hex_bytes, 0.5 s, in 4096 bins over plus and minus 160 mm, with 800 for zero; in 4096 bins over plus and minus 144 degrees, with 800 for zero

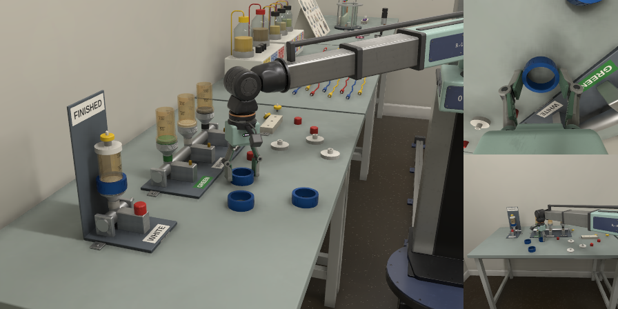R 24 538 1188, 0 100 0, -93 0 -36, 59. Base. Camera 560, 0 38 93, 100 0 0

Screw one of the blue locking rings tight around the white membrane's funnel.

80080151D8008007A46F5800800800
